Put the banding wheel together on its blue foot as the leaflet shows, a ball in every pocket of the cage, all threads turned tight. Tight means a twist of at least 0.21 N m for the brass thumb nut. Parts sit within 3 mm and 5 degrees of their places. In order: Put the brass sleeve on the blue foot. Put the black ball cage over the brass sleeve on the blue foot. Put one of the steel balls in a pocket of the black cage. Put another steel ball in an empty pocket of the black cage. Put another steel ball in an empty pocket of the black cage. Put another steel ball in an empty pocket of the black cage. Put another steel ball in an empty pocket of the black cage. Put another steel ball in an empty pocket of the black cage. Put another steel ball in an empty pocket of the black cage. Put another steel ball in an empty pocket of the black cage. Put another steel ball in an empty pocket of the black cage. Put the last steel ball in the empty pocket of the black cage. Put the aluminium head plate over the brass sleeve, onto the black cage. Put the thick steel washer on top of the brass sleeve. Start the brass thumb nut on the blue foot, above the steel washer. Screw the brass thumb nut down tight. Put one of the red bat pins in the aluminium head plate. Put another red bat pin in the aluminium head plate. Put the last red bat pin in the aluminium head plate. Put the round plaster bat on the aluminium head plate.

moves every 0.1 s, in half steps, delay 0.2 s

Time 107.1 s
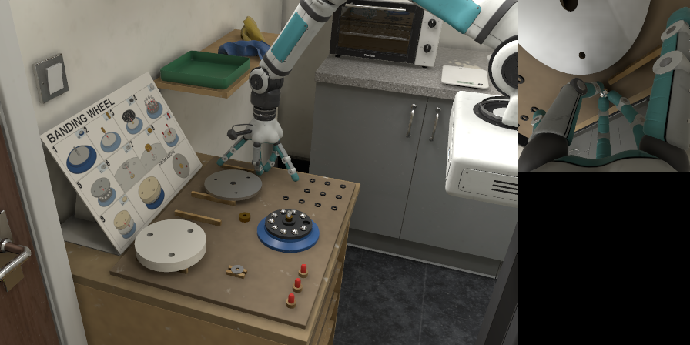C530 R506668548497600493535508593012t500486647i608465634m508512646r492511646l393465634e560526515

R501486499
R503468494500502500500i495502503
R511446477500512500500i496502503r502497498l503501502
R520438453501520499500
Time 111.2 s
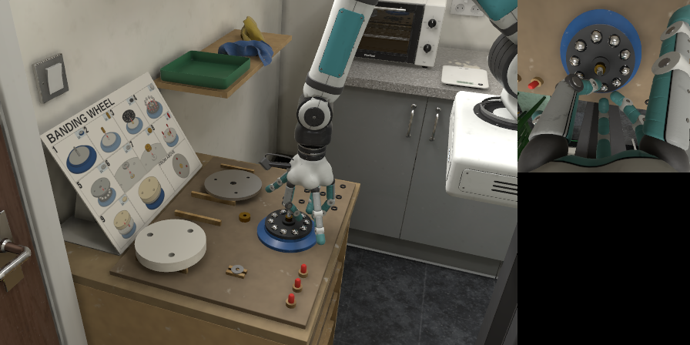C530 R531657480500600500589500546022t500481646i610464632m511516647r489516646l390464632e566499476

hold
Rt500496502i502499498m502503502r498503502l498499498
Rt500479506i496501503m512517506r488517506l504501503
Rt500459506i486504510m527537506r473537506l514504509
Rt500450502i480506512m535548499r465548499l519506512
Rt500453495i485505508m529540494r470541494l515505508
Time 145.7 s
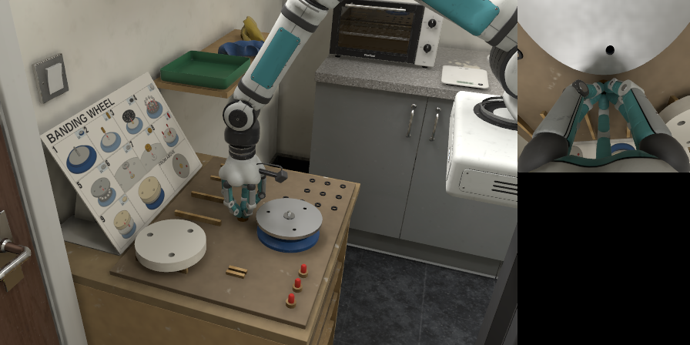C530 R494665493501600500401501484008t500488647i512496647m507509647r493510647l489496647e551519483

R492502506l501501499
R493502507i496502498
R494502506
R497502503i496503498
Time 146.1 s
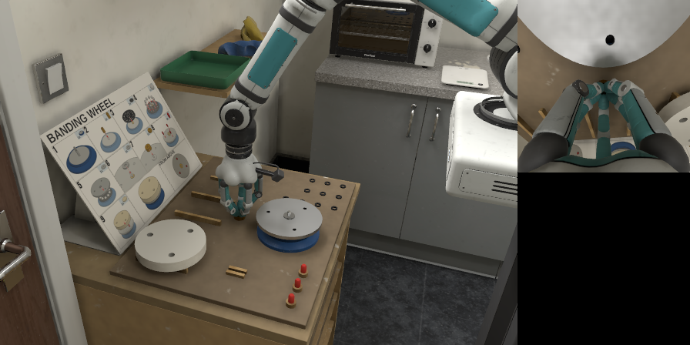C530 R492665494501600500401501484008t500488647i512496647m507509647r493510647l489496647e550520483

hold
hold
Ri496503498
hold
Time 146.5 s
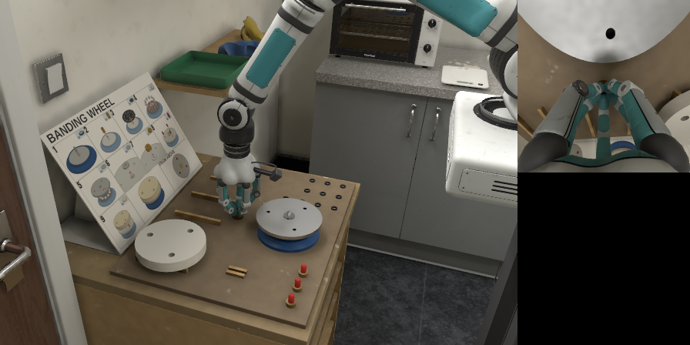C530 R492665495501600500401500484008t500488647i511496647m507509647r493510647l488496647e550520483

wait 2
Ri496503498
Ri495503497
hold
R501496501
R501490501i499501499
R501486501i499500500
R503482500t500499500i501499500m501501500r500500499l499500500
R503480500t500495500i504498500m503503500r498503500l496499500
R501478501t500492499i507498499m504506499r496506499l493498499
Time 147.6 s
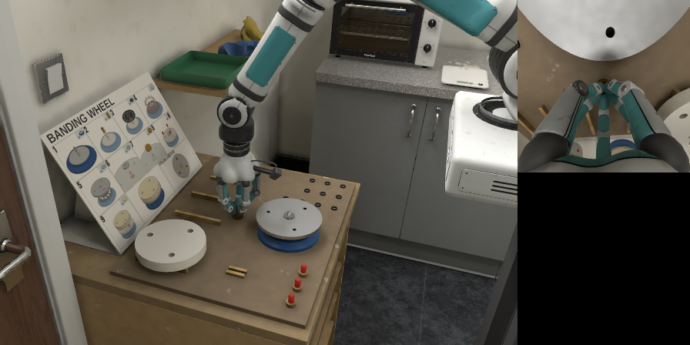C530 R491664495501600500401501484008t500488647i512496647m507510647r493510647l488496647e551518483

R503478503t500490500i509497500m506508500r494508500l491497500
R504480501t500489500i511497500m507509500r493509500l489496500
R503486500i509497500m505508500r494507500
Rm503505500
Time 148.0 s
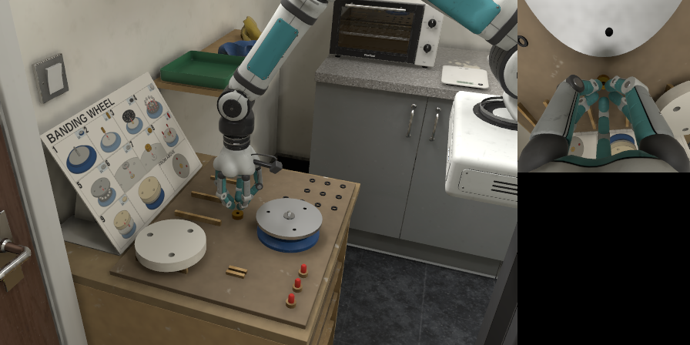C530 R491660495500600500401500484021t500480646i517494646m511515646r489515646l483495646e553516483

Rl497499500
hold
hold
R503516503
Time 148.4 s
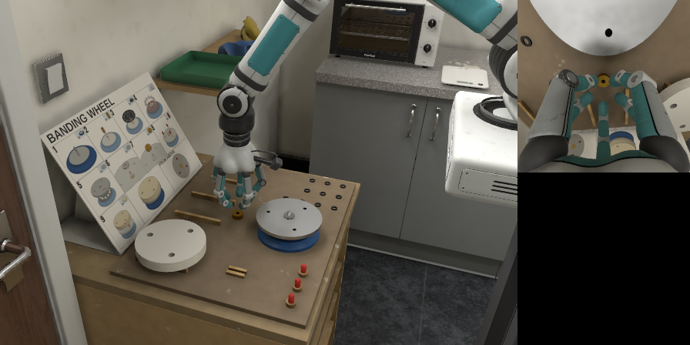C530 R491658495500600500401500484038t500473647i526492646m516522647r484522646l474492646e553515483

R503532503
R501536501
R501532501t500502500i499500500m499498500r501499500l501500500
R503524500t500505500i496501500m497496500r503497500l504501500
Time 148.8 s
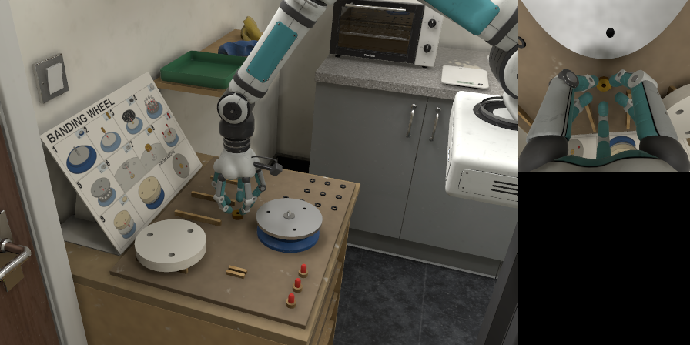C530 R491663495501600500401501484038t500473647i526491646m516522647r484522646l474491646e552518483

R504516501t500505500m497496500
R503508500t500505500i495502500m497496500r503497500l504502500
Rt500505500i495502500m497496500r503496500l505502500
Rt500505500i495502500m497496500
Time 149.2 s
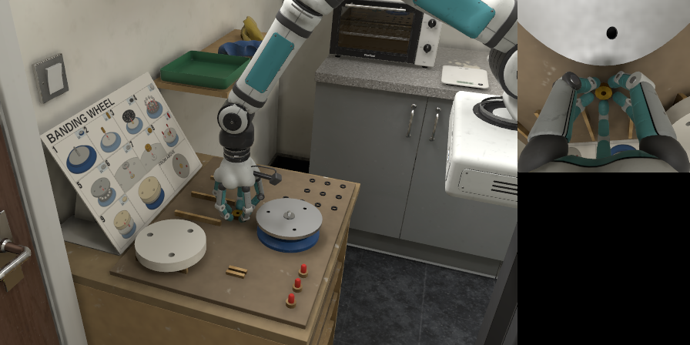C530 R491668495501600500401501484030t500478647i523492647m513519647r486519646l477492647e549522484

Rt500500499i495502500m500499500r503496500l505501500
R503500503t500499499i495502500r500499500l505501500
Rt500504498i497501498m498496498r502497498l503501498
Rt500510496i490503494m493490494r506492494l509503494
Rt500513494i484505490m489485490r510486491l515505490
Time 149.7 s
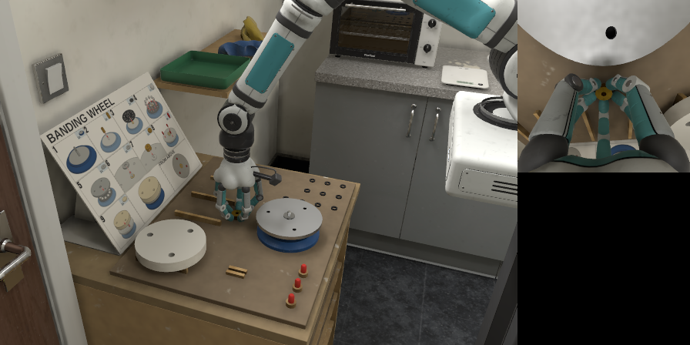C530 R491668495500600500401500484026t500479646i518494648m513517647r488517647l481494647e549522484

Rt500514493i482506489m488483489r511485490l517506490
hold
R503496500i483505490
R503486500
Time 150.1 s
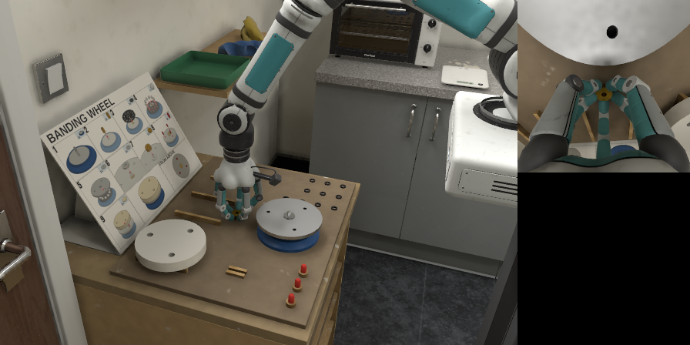C530 R491668495500600500401500484022t500482646i517495646m511516646r489515646l483494646e549522484

R504470501500498500500
R511448497500488500500
R520434491500478500500
R542436479500472500500
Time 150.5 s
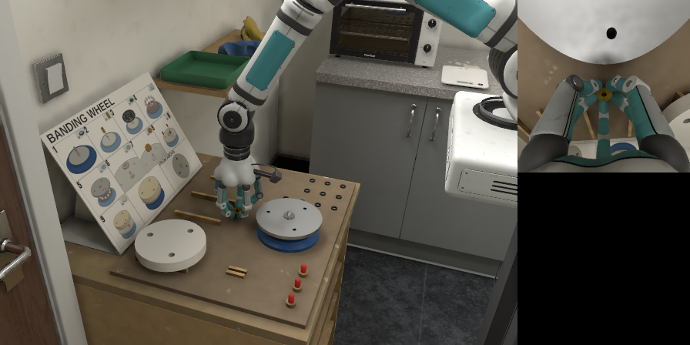C530 R492664495501600500402501482022t500482646i517495646m511516646r489515646l483494646e552517483

R565446471500468500500
R579462465500466500500i483504490l515507491
R583476460499466499500
R583486460499468499500
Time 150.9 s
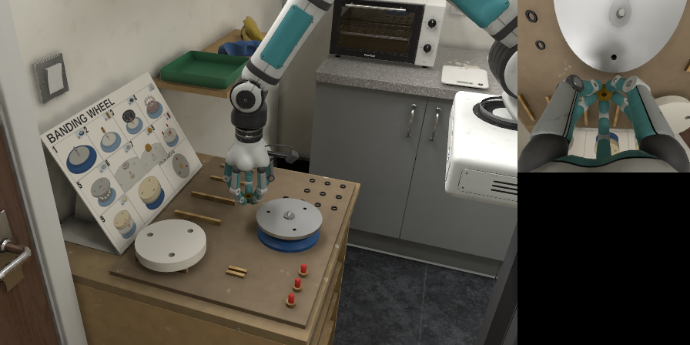C530 R500653491500600500407500464022t500482646i517495646m511516646r489515646l483494646e559507480

R576494465500470500500
R555508475500476500500
R531516485499486499500
R514512497499494499500
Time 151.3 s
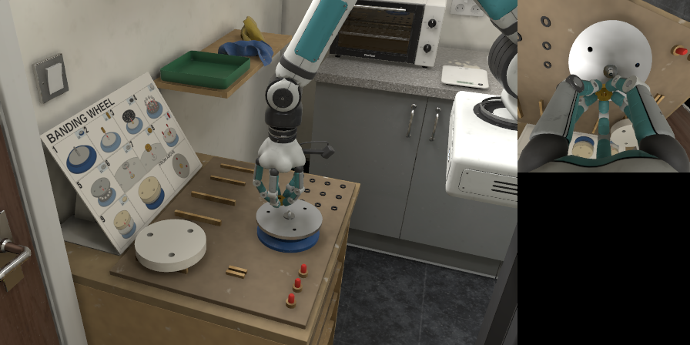C530 R517649482500600500419500442022t500482646i517495646m511516646r489516646l483494646e568498476

hold
hold
hold
hold
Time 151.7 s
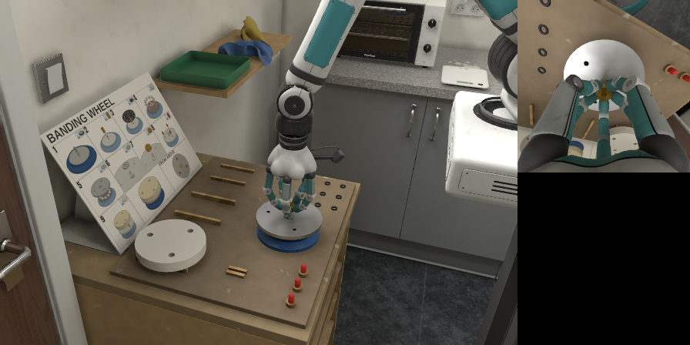C530 R521652480501600500423500436022t500482646i517495646m511516646r489516646l483494646e567498475

R503498500t500514493m489483489l514507492
R503500500
R503502500
R501504501
R501506501
R501506501
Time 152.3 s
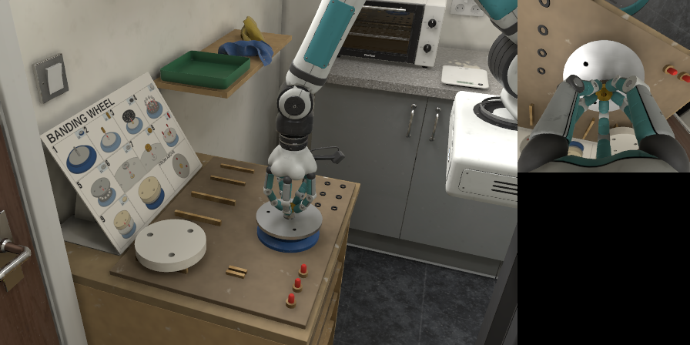C530 R521652480501600500423500437022t500482646i517495646m512516646r489516646l483494646e567499475

R503504500
R503502500
hold
R501500501
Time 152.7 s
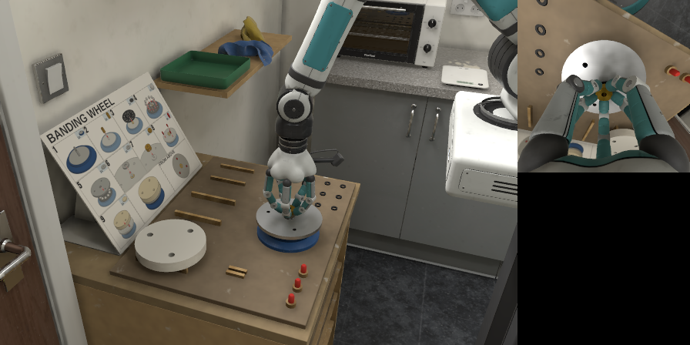C530 R521654480501600500423500437022t500482646i517495646m512516646r489516646l483494646e566500475

hold
hold
R503498503500456500500
R503498503500412500500t500515492i484505491m488483489
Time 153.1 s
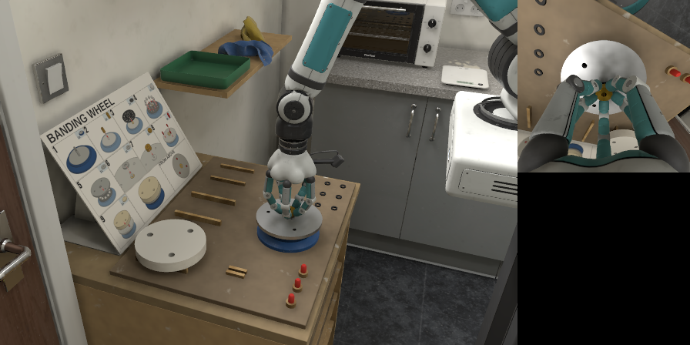C530 R521654480501600500423500437022t500482646i517495646m512516646r489516646l483494646e565500475

R503498500499396501500
R503498500499404501500
R501500501500440500500
R501500501501484501500t500514492i484501492m490482488r512487491l514509492
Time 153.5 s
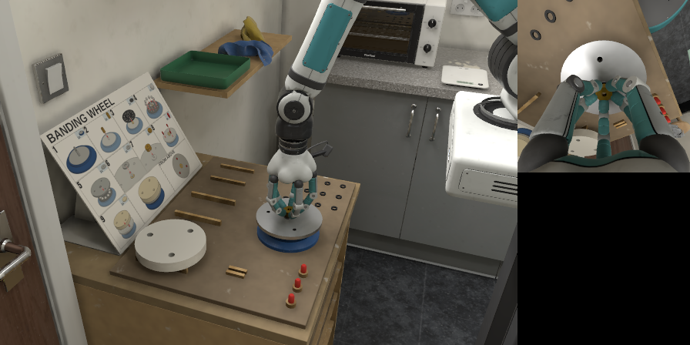C530 R521655480501600500474500404021t500483646i517496646m511517647r488515646l482494646e565500475

R501500501501540501500i484499492m492481488r514488490l513511492
R501500501500582500500
R501500501500598500500
R501500501500602500500
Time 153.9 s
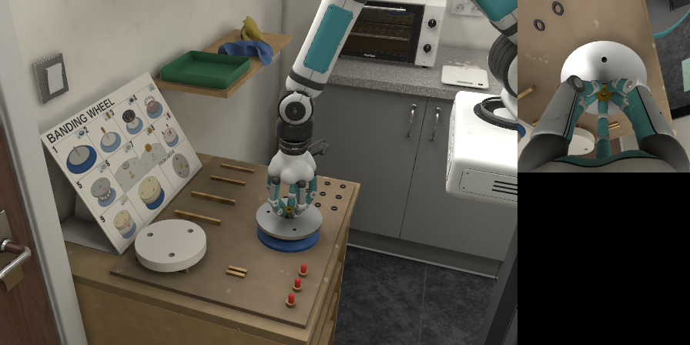C530 R521655480500600500460500408021t500483646i517496646m512516646r489516646l483495646e565500475

R503500500499604501500i483502491m487483489l512507493
R503500500499604501500
R501500501500602500500t500515491i483503491m486484488
R501500501500602500500
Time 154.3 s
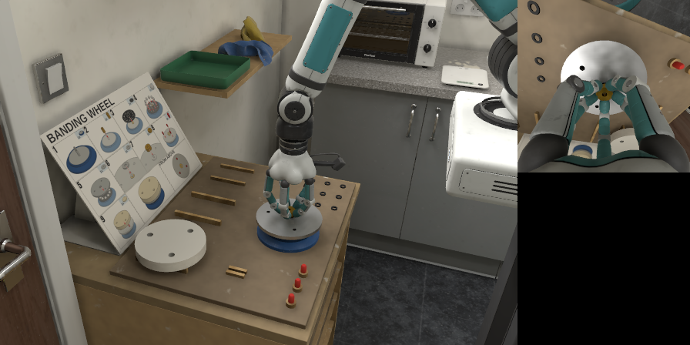C530 R521655480500600500411500454022t500483646i518495646m513516647r490516646l483495646e565500475

R501500501500604500500
R500500503500604500500
R500500503500602500500
R500500503501602501500i484504491m486484488r509485491l512506493
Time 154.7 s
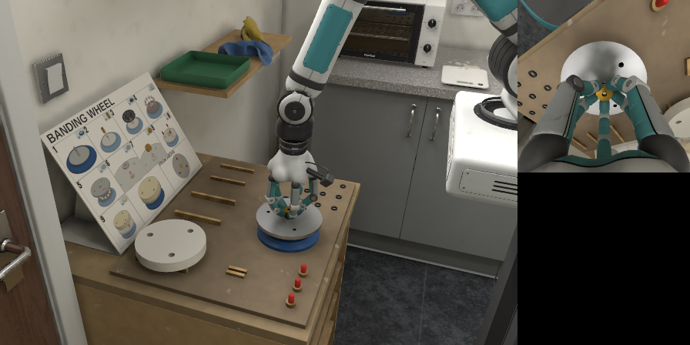C530 R521655480500600500405501530022t500483646i518495646m513516647r490516646l483495646e565500475

R500500503501604501500
R500498503500604500500
R501498504500602500500
R501500504500602500500
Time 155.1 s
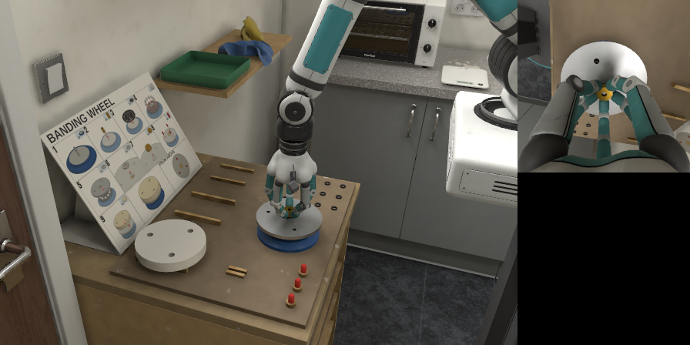C530 R521655480500600500453500588021t500483646i518495646m512516646r489515646l483494646e565500475

R501498504500604500500
R501498504501604501500
R503500503501602501500
R503498503500602500500r511487491l512509493
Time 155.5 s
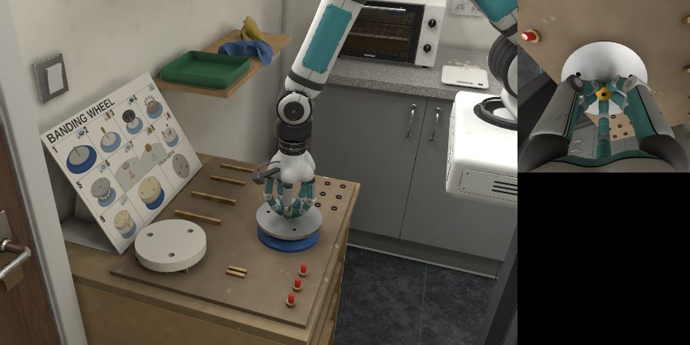C530 R521655480500600500529500596021t500482646i517495646m511516646r489515646l483494646e565500475

R504498504500604500500
R504498504500604500500
R504498504500598500500
R504498504500564500500
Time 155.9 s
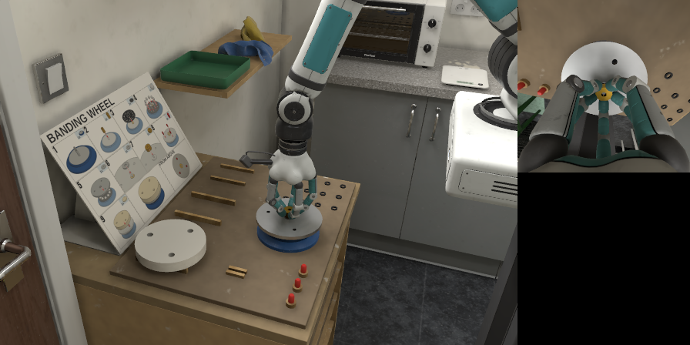C530 R521655480500600500592500539021t500482646i517495646m511516646r489515646l482494646e565500475

hold
hold
hold
R504498501500496500500t500509495i491502496m492491494r506492495l507505496
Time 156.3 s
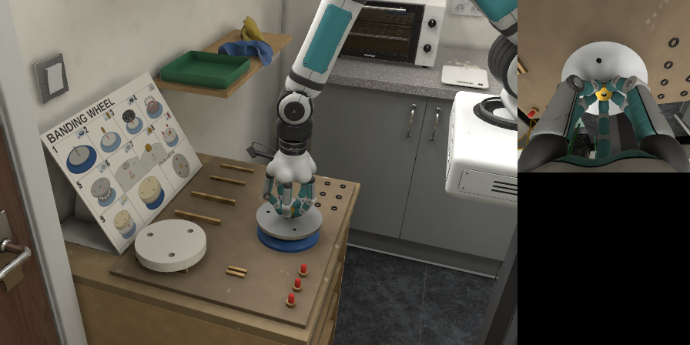C530 R521655480500600500599500511021t500482646i517495646m511516646r489515646l482494646e565500475

R504500501500494500500t500501500i499500500m499499500r501499500l501500500
R504504504t500499500i500499500m501500500r500501500l499500500
R504508504501490499500i500499500r500501500
R504508501501454499500t500500499i501500499m501500499l499501499
R504504501500416500500t500499499m501501499r500501499l500501499
